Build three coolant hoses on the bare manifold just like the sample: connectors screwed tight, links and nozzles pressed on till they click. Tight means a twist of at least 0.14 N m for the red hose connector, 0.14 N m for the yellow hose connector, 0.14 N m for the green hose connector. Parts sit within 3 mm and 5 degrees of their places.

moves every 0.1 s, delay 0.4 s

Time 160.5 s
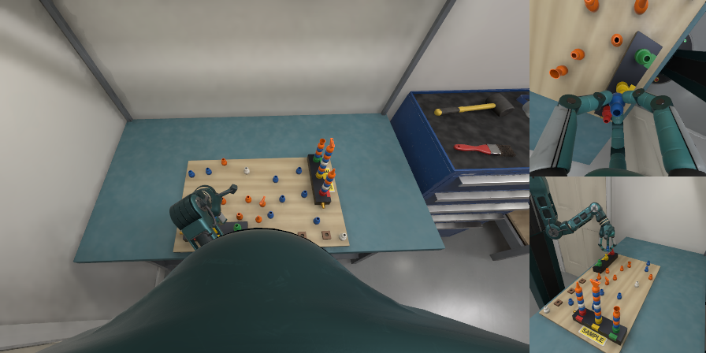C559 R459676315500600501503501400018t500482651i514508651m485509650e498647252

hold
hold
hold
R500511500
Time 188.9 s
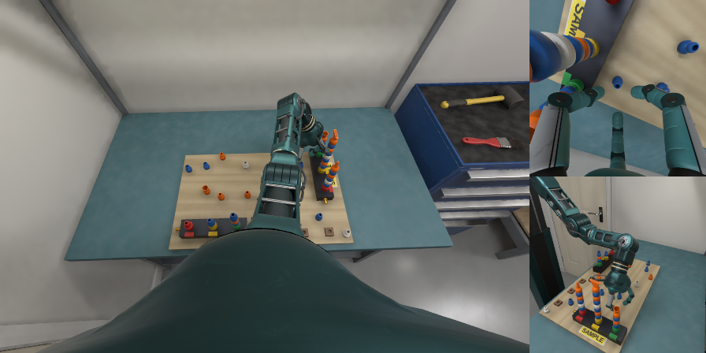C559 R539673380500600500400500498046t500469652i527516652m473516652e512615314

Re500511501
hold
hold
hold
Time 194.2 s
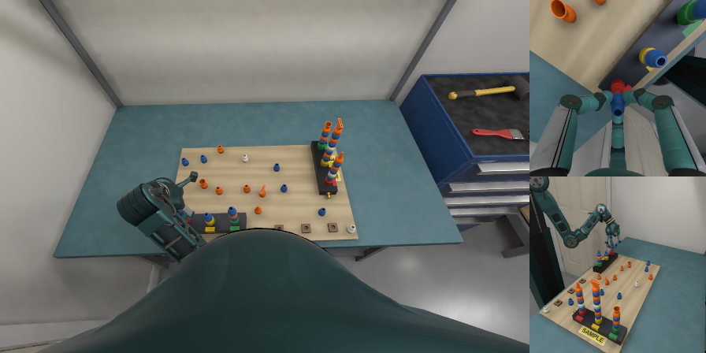C559 R438662313500600500523500403018t500483651i515509651m485509651e483644262

R501515499
R501516499499500499500
hold
hold
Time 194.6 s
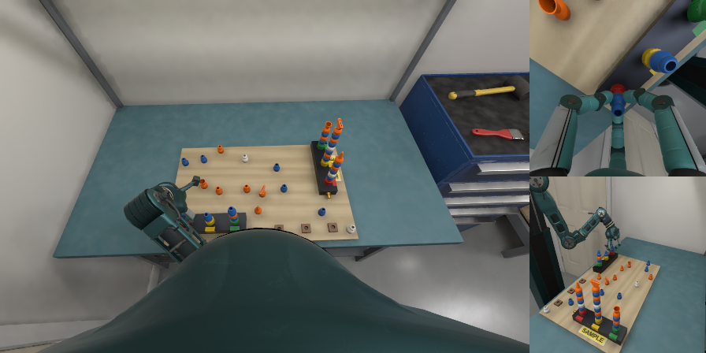C559 R438666313500600500523500403018t500483650i515509650m485509650e485645261

R501507500t500521488i473484481m527484481
R500501500499500499500t500507497i490494495m510494495
R500501501t500499500i500500501m500500501
R500499501t500499500i501500500m499500500
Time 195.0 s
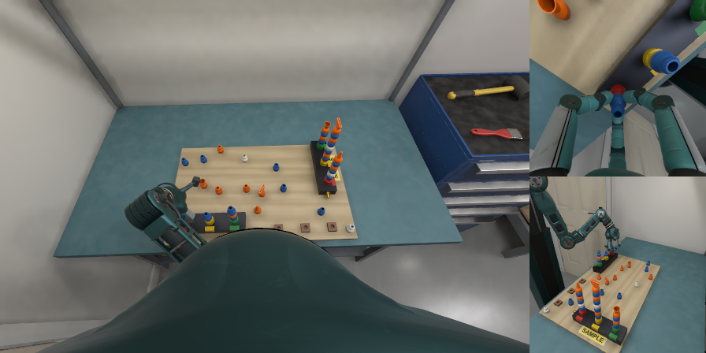C559 R438666314499600501523501403018t500483650i515509650m485509650e484645261

R500491500t500498500m499500500
R500483500t500498500i501500499m499501499
R501475501t500494500i505503500m495503500
R503473504500501500500t500490501i509505501m491505501
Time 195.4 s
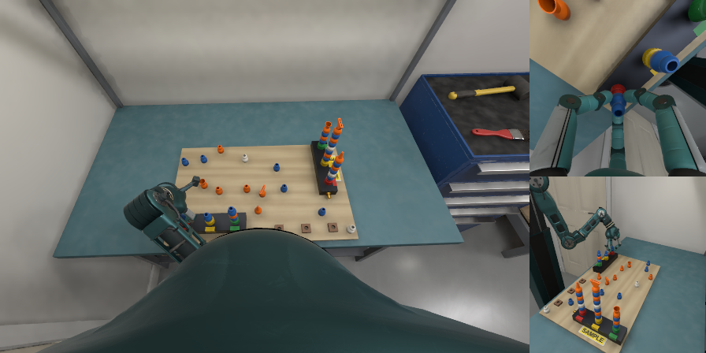C559 R438665313500600500523500403022t500481651i517510651m483510651e485644261

R512471515500505500500t500491501i509505501m491505501
R521471528500510500500t500494501i506504501m494503501
R529473541500514501500t500497501
R534478550501516501500i502501501
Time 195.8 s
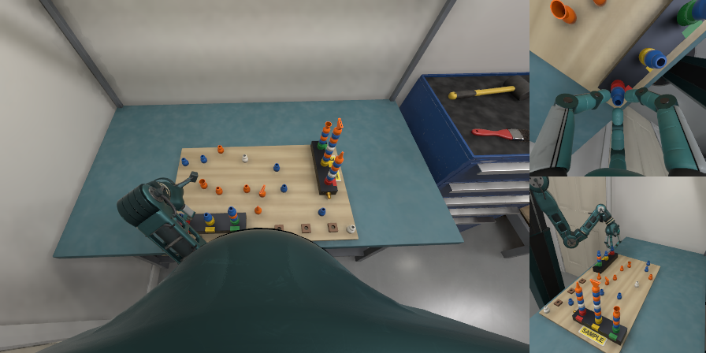C559 R439657313500600500522500402033t500475651i521512651m479512651e481643264

R537488552500517500500
R537498551499516498500
R536508551499515498500
R533515552501514499500
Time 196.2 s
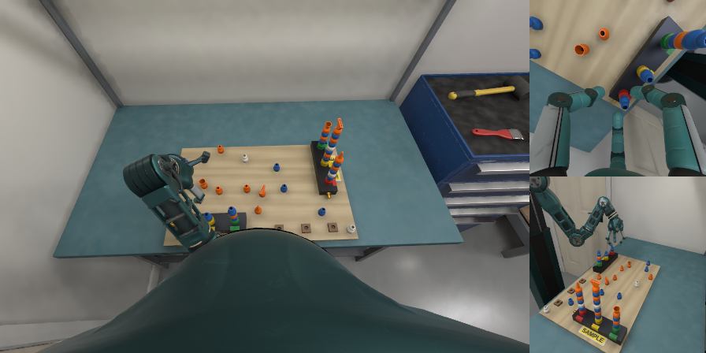C559 R450646329499600501504501400046t500469652i527516652m473515652e478638277

R531521552501512500500
R530525552501511500500
R529531549501510500500
R528535546501509500500
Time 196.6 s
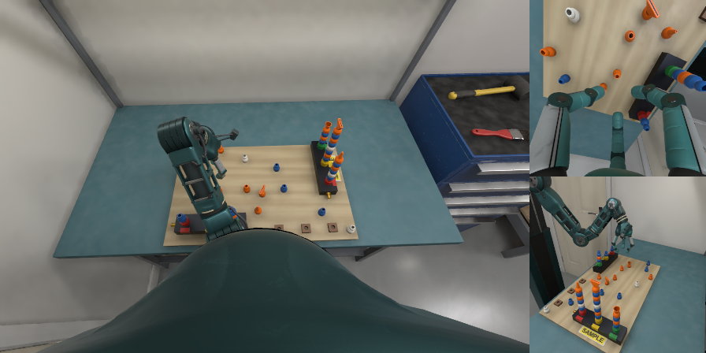C559 R464648350500600499483499402046t500469652i528516652m473515652e482634288

R524534540502507500500
R520530534502505500500
R514524523502503500500
R507517514501502500500
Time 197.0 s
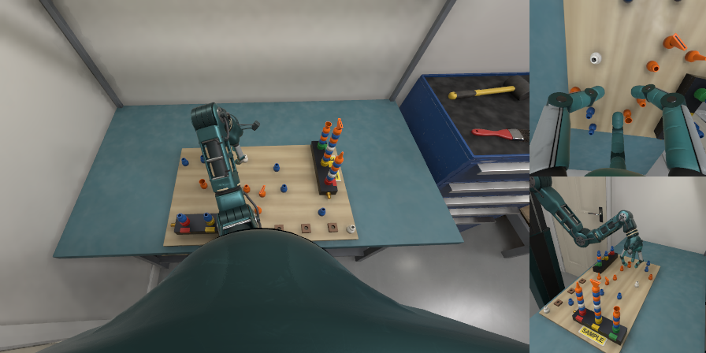C559 R477660370500600498468498405046t500469652i528516653m473515652e488630297

R502512506
R500508502
hold
R499502500
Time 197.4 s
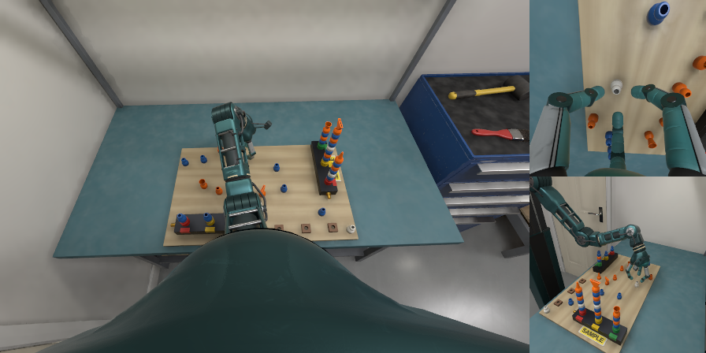C559 R483670380500600499463499407046t500469652i528516653m473515652e490626302

hold
hold
R499515498t500503500i497499500m502499500
R499529496t500508500i493496500m507496500
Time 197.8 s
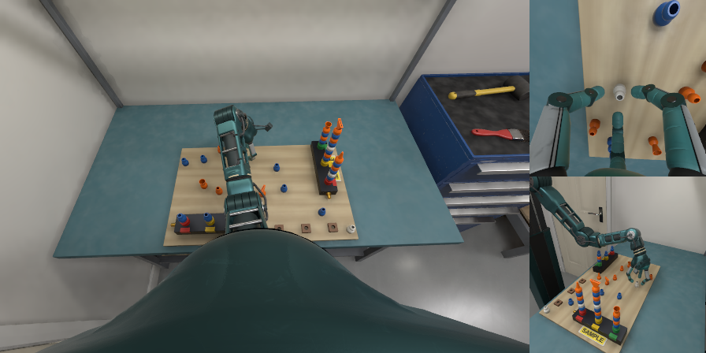C559 R483672381500600499463499407046t500469652i528516653m473515652e490626302

R499529496t500512500i490494500m510494500
R500517499t500512500i489494500m510494500
R500507500t500504499i495497498m504497498
R500504499t500514494i482490491m517490491
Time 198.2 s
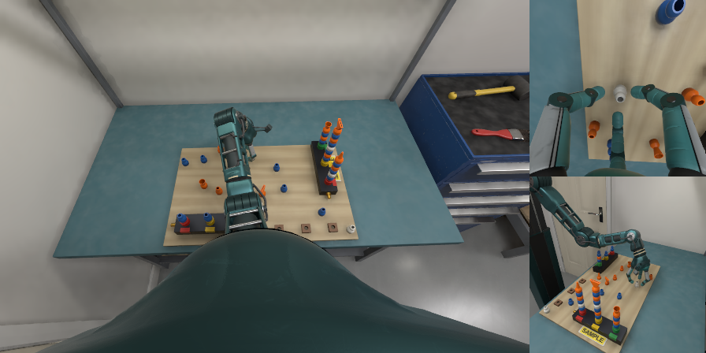C559 R483678380500600499463499407041t500472652i525515653m475514652e490627300

Rt500524486i470483479m529483479
Rt500530481i464479471m536479472
Rm534480472
hold
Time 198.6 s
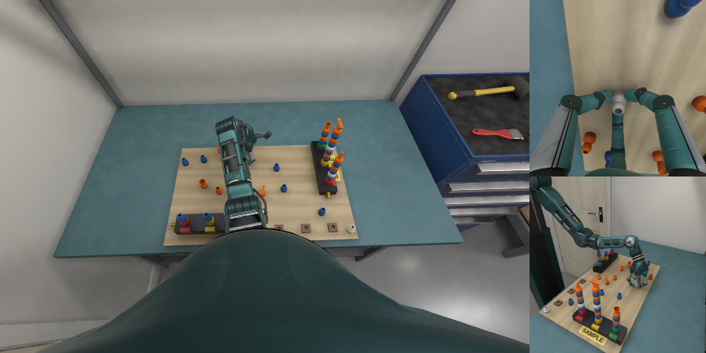C559 R483681381500600500463500407021t500482652i517510651m484510651e490628300

R500495498
R499488497
R493483492500498500500
R486483482500496500500
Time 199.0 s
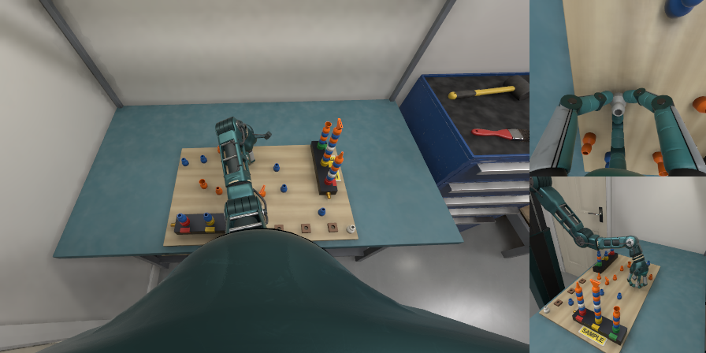C559 R483682381500600500463500407018t500483651i515509651m485509651e490628300

R476481468500494500500
R468478457500491500500
R465477451500489500500
R464477450499489500500
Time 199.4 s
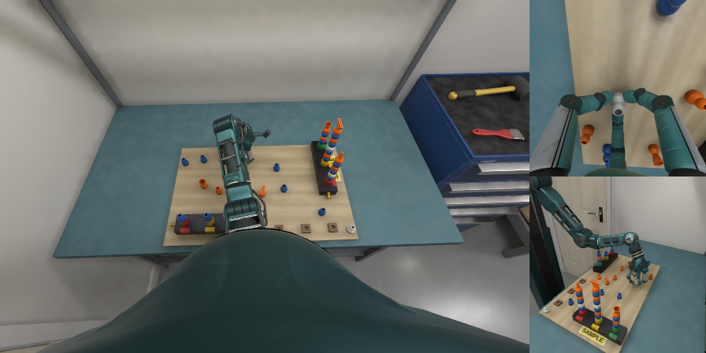C559 R480676376500600500465500406018t500483651i515509651m485509651e490630297

R465477451499488500500
R465478451499487500500
R465478449499486500500
R466478448499485500500
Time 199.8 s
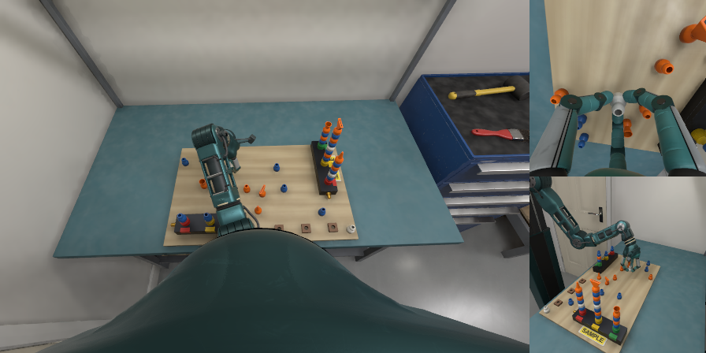C559 R467667358500600501479501402018t500483651i515509651m485509651e486637285

R467478448499485500500
R468479448498484500500
R471481452499485500500
R475484458499486500500
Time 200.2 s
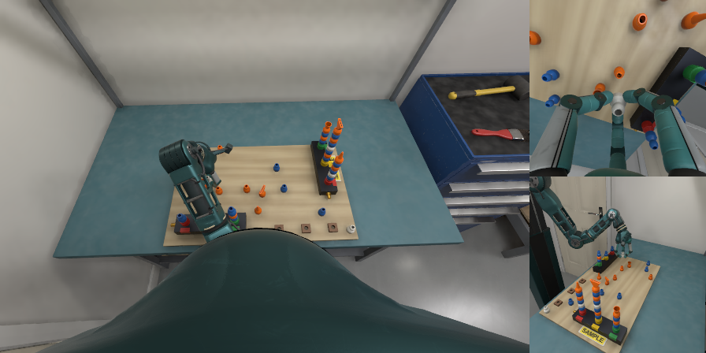C559 R452658337500600501498501400018t500483651i515509651m485509651e482640276

R482490471500490501500
R488495484500494501500
R496502493499497500500
R500506497498499499500
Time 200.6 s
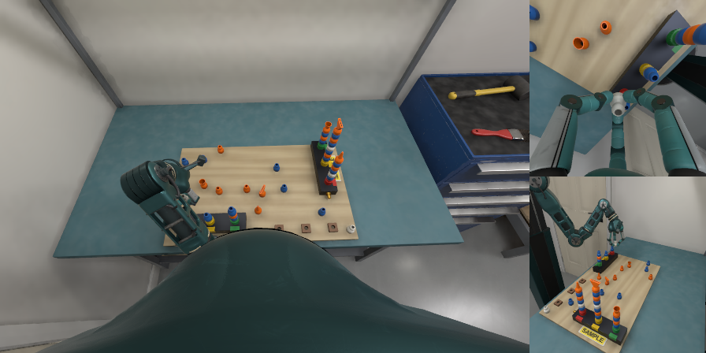C559 R441650318500600501519501402018t500483651i515509651m485509651e477641269

R502505499
R501502499
hold
hold
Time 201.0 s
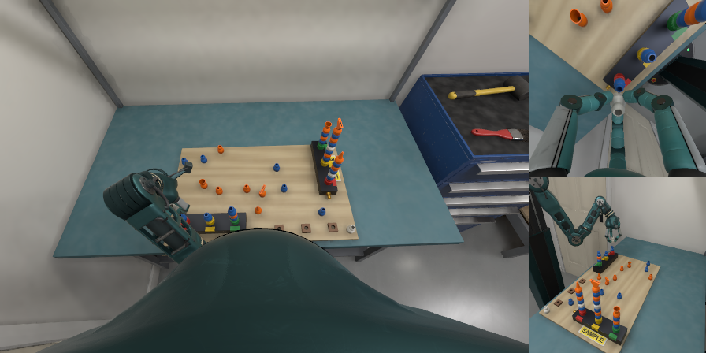C559 R438650313500600501525501403018t500483651i515509651m485509651e477641267

R500511500
R500521500
R500523500
R500516500
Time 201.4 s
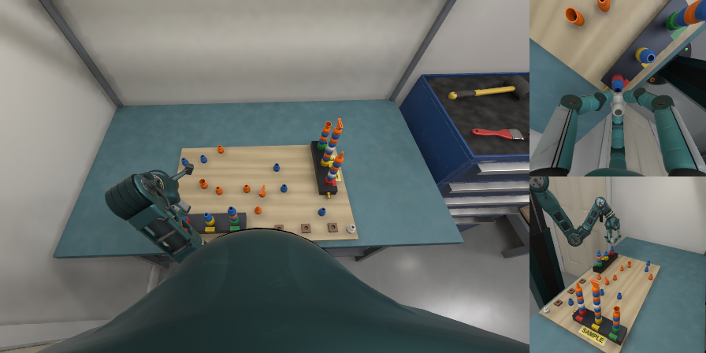C559 R438650313500600500525500403018t500483651i515509651m485509651e477641267

R500512500
R500511500
R501513499
R501515499499500499500
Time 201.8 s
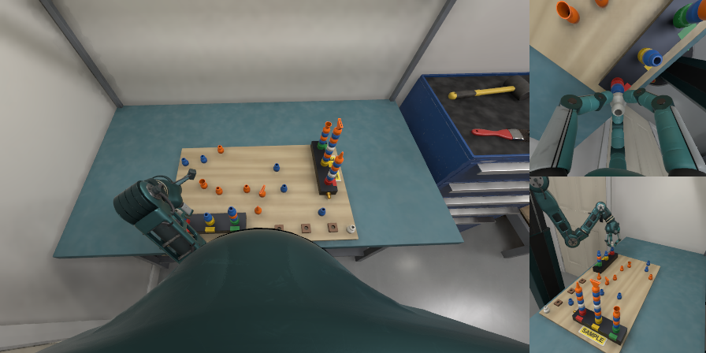C559 R438658313500600500525500403018t500483651i515509651m485509651e481643264

R501515499t500527483m533480474
R501514499t500528483m534480473
hold
hold
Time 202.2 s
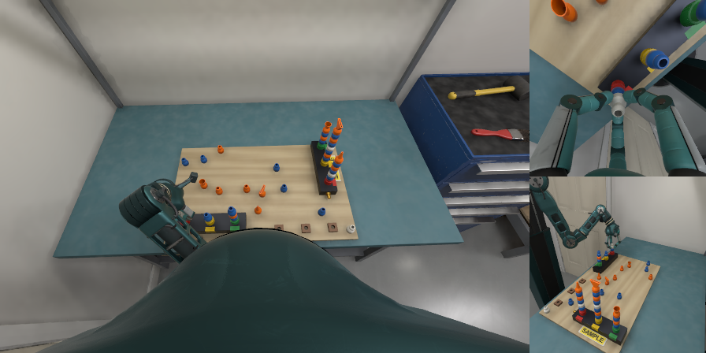C559 R438661313500600501525501403018t500483650i515509650m485509650e482644263

R501507499499500499500t500515493i481489489m519489489
R500501499t500500499i499500500m501500500
R500500500t500499500i501500500m499500500
R500499500t500499500i501500500
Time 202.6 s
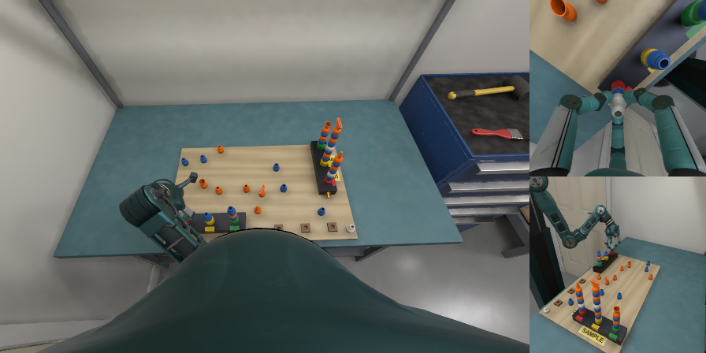C559 R438661313500600501525501403018t500484650i515509650m485509650e482644263

R501491499t500499500i501500500m499500500
R501482500500500501500t500498500i501501500m499501500
R500478501t500490500i508505500m492505500
R499479505500500500500t500489501i509505501m491505501
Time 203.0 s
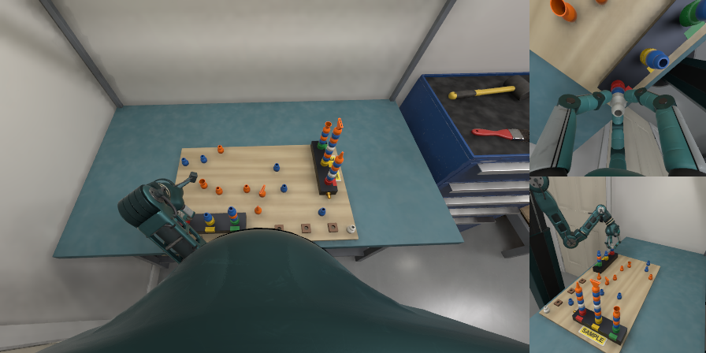C559 R438660312501600500525500403023t500481651i517510651m483510651e482644263

R496479519m492505501
R493479534t500496501i504502501
R490484548m498501501
R489489556m499501501
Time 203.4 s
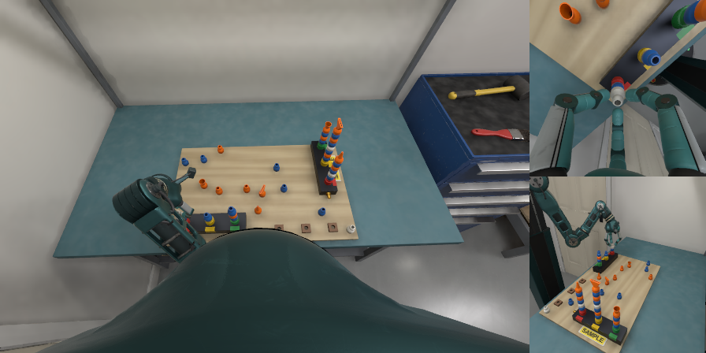C559 R438653313500600500525500403037t500472651i523513651m477513651e478642266

R488498560500499500500i501501500
R488505560501497500500
R488514558501496500500
R488521556501496501500
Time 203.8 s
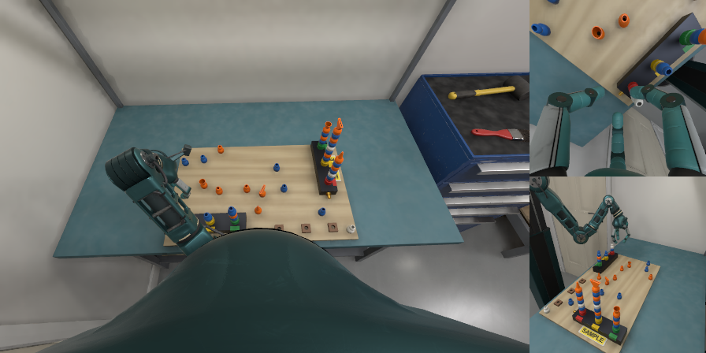C559 R435646331500600499525499403046t500469652i527515652m473516652e471634280

R487530552501496501500
R488537547501495501500
R490539540502495501500
R492536533502496501500
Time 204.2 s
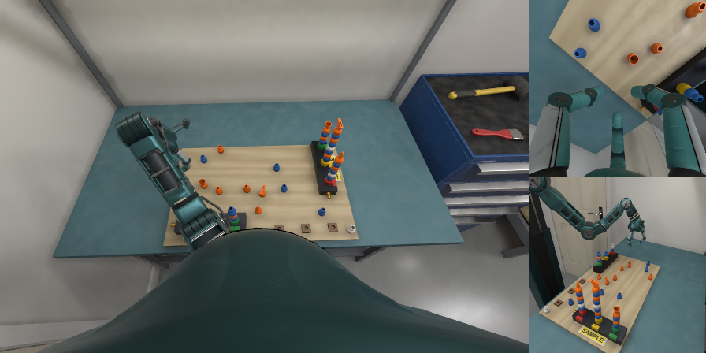C559 R430651355501600499529498404047t500469652i527516652m473516653e468626293

R494527523
R496519514
R498513506501499501500
R499509501
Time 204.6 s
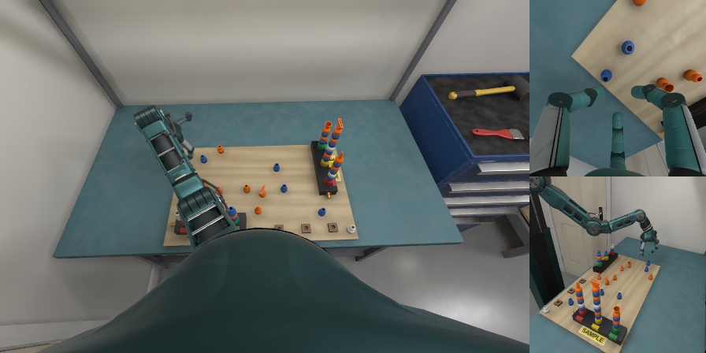C559 R426665372501600499535498406047t500469652i528516652m473516653e467617301

R500505500
hold
hold
hold
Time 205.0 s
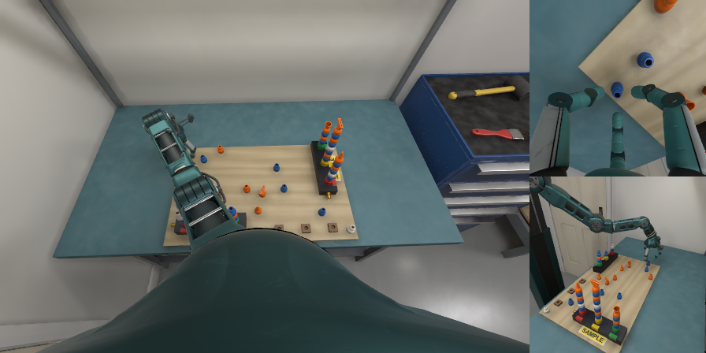C559 R424671376500600499536499407047t500469652i528516652m473516653e466614304

R500516500t500505500i496497500m505497500
R500529500t500511500i491495500m510494500
R500528500t500512500i490494500m511494500
R499515500t500511500i490494500m510494500
R500507500t500507497i490494496m510494495
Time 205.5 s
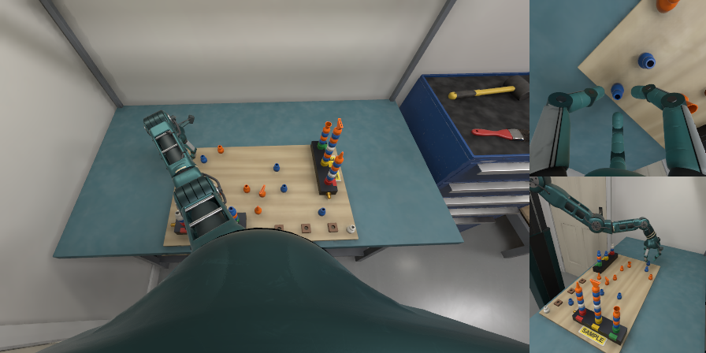C559 R424672376500600500536500407047t500469652i527516652m473516653e466614304

R501504499t500518491i478487486m523487486
Rt500527483i468481475m533481474
R500503500t500525485i469482477m531482476
Rt500526484i469482476m532482475
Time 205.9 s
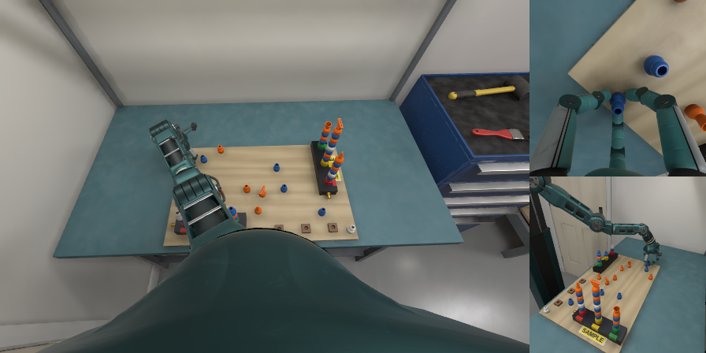C559 R424681376500600500536500407022t500481653i518510653m483510653e465613305

R500502499i468481475m532481474
R500495499500501500500t500526484m533481474
R501488498
R502481491500501500500
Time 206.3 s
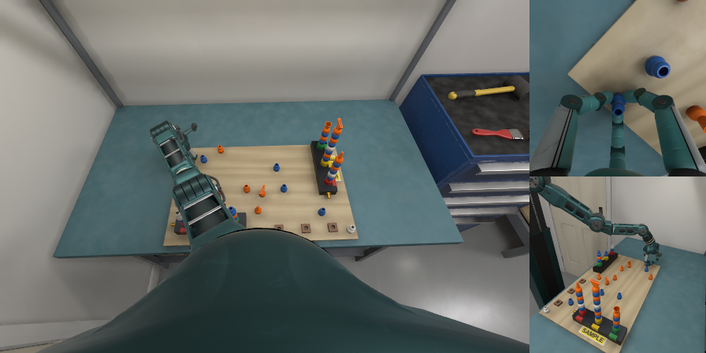C559 R424682376500600500536500407018t500483651i516509651m485508651e465613305

R505478479500502500500
R509473466
R512469456
R515468449499501499500
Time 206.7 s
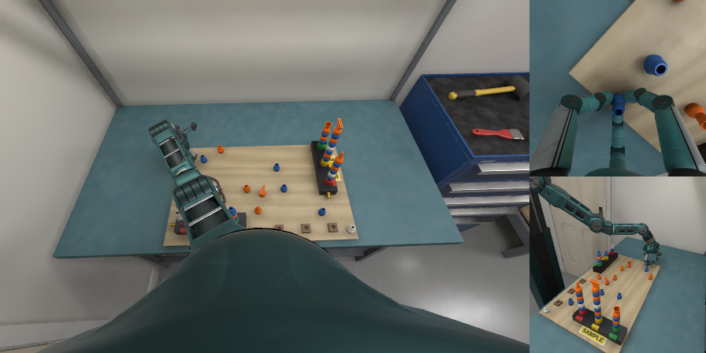C559 R425679375500600500535500407018t500483651i516509651m485508651e467616302

R518470446499502499500
R519474443
R519476442
R516475441498499499500
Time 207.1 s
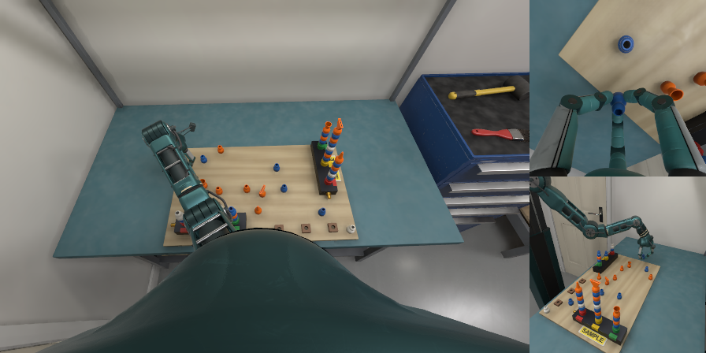C559 R428667361499600501534501406018t500483651i516509651m485508651e471629290

R512474441498498499500
R507474445499496499500
R502476452499495499500
R498482467499495500500
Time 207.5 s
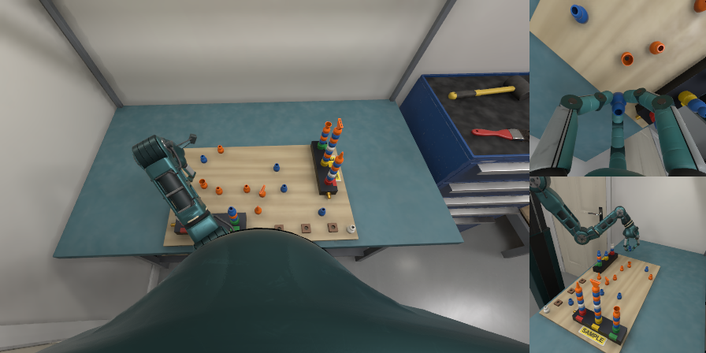C559 R436656338499600501532502405018t500483651i516509651m485508651e476638277

R496490481500497501500
R498499491
R502505495498499499500
R503506497
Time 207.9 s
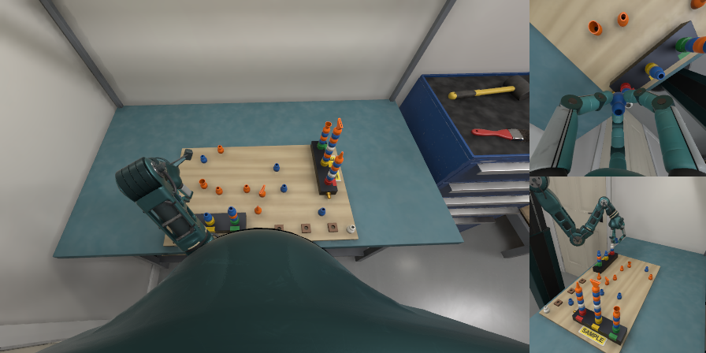C559 R438646317499600501537502407018t500483651i516509651m485508651e475640271

R502503499498500499500
hold
hold
R499509500
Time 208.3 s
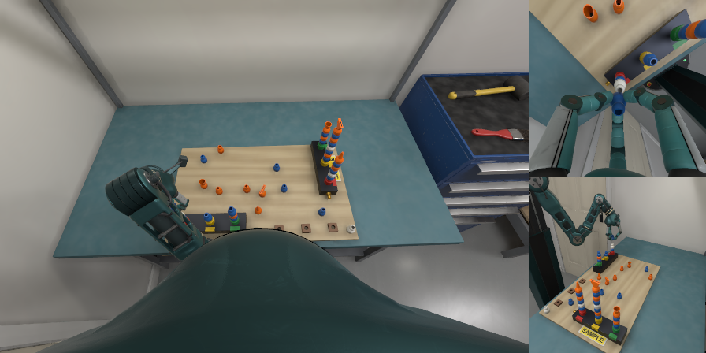C559 R438646313499600500540501408018t500483651i516509651m485508651e476640269

R500518500t500528483i466480473m534480472
R500520499t500528482i466480472m534480471
R501515500501500500500
R500512500
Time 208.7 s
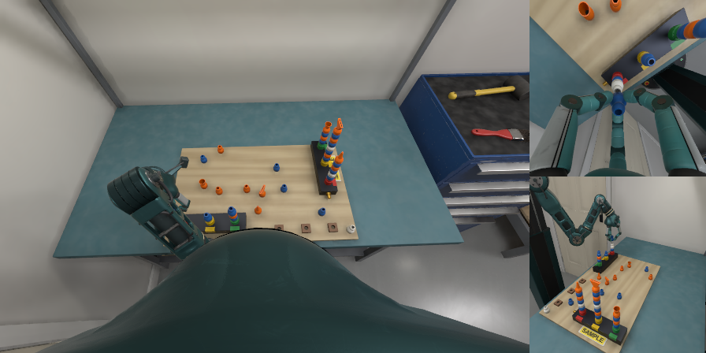C559 R438646313500600499539500408018t500483651i516509651m485508651e477640269

R500511500
R500513500499500499500
R501516499
R502516499
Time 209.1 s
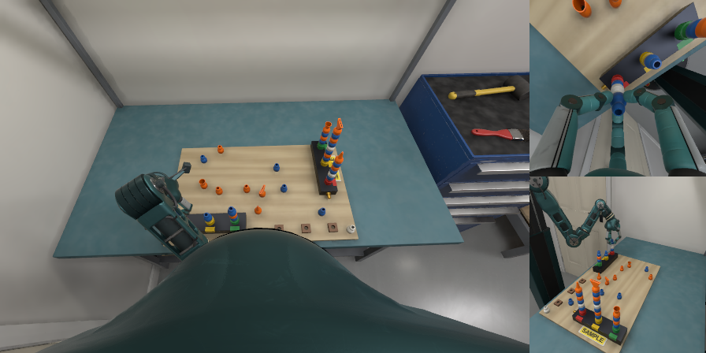C559 R438653313500600500539500408018t500483651i516509651m485508651e481643265

hold
hold
R501507500t500522488i473484482m528484481
R501501500499500499500t500508496i490494495m510494495
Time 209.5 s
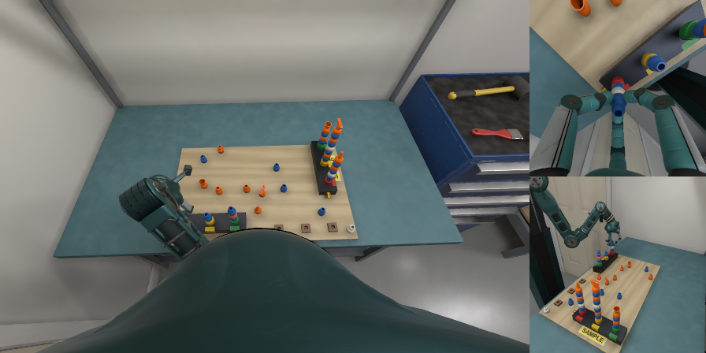C559 R437656313499600501539501408018t500484650i515509650m486508650e481643265

R501500500t500499500i499500500m500500501
R501499500t500499500i501500500m499500500
R501491500t500498500i501500500m499500500
R501483500500499500500i501501499m499501499
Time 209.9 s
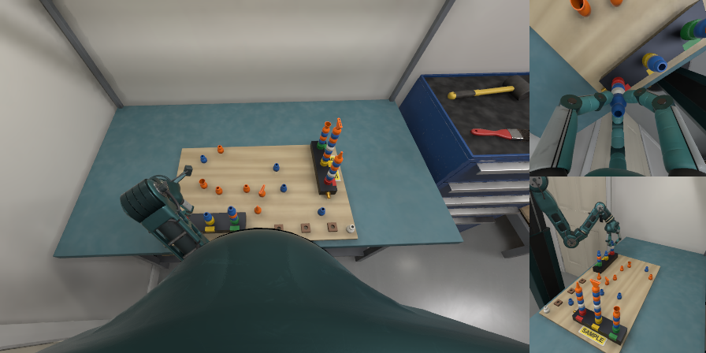C559 R438656313500600500539500408018t500483651i516509650m485509651e481643265

R500476501500498500500t500495500i505503500m495503500
R501475504500497500500t500490501i509505501m491505501
R503476516500500500500t500490501m491505501
R506480530501504501500t500493501i506503501
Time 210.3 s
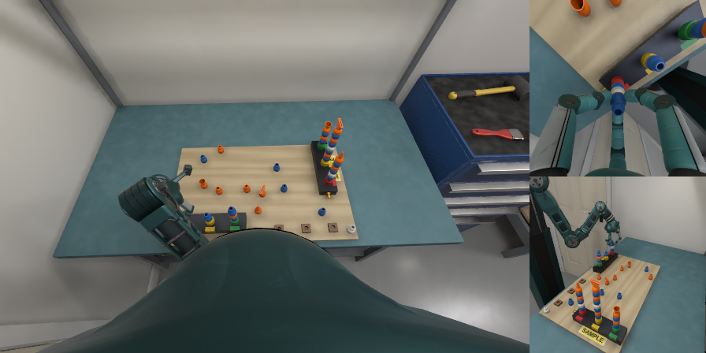C559 R438653313500600500539500408023t500480651i517510651m483510651e480642266

R512486546500508500500
R517492558499510499500m498501501
R519498564499511499500
R519504565500510500500
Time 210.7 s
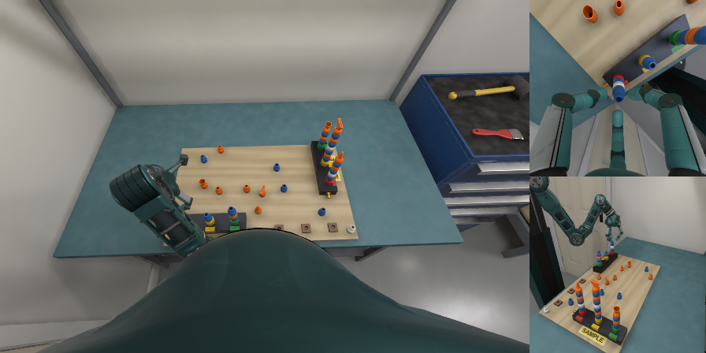C559 R439643317500600500541500409042t500471652i525514652m475514652e475638275

R518509564501509500500
R517514563502508500500
R515521561502506500500
R514528559501505501500
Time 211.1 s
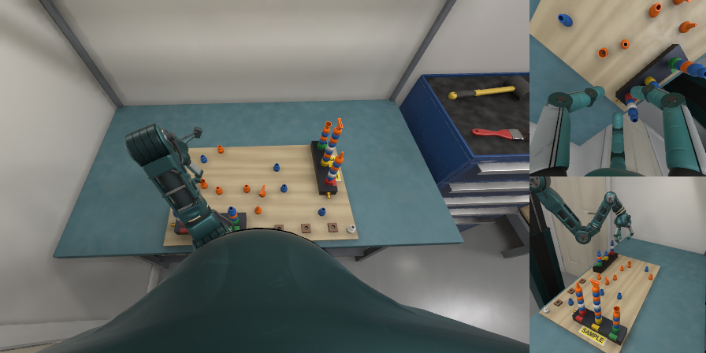C559 R446641340501600499527499404046t500469652i527516652m472516653e475631289

R512536554501504501500
R510541550502503500500
R507541543502502500500
R505536536502502500500
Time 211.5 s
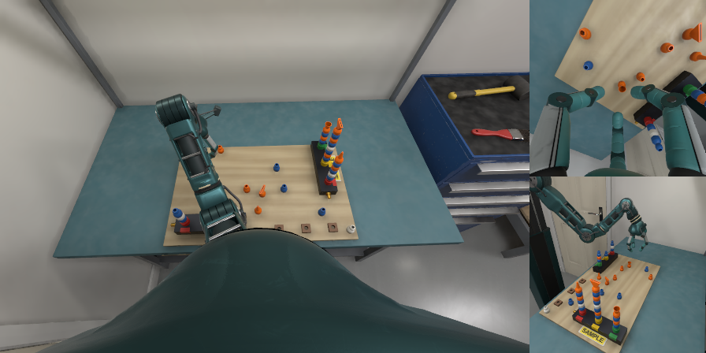C559 R453648366501600499518499402046t500469652i527516652m472516653e479625300

R504528525
R502520516
R500514507
R499509503
